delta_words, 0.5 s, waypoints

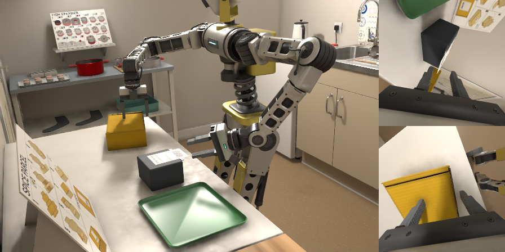R -260 501 1552, -2 100 -1, 99 2 15, 85. L -19 493 1137, -96 23 18, -26 -96 -13, 41. Base. Camera 1434, -2 34 94, 100 6 0

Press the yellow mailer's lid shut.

R down 5 away 1 tipright 1 open 1 L left 1 tipaway 0 close 7 B500500500
